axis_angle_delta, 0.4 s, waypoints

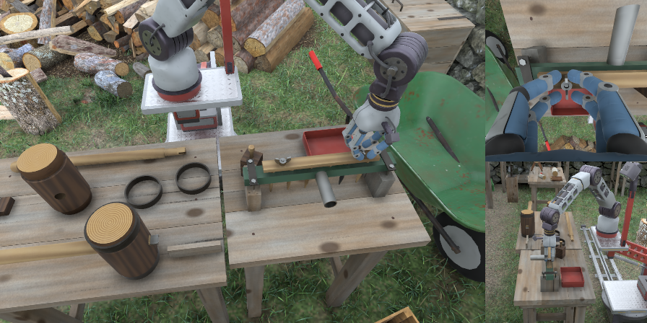R 733 484 165, 0 0 -100, 0 -100 0, 8, tips 18 -14 147, 18 10 147, -18 15 146, -18 -15 146. Base. Camera 1194 147 739, -63 5 -78, 11 99 -3

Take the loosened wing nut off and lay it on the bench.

gripper: 0.1; thumb: 0.0 0.8 0.0; index: 0.0 -0.1 -0.1; middle: 0.0 -0.6 0.0; ring: 0.0 0.6 0.0
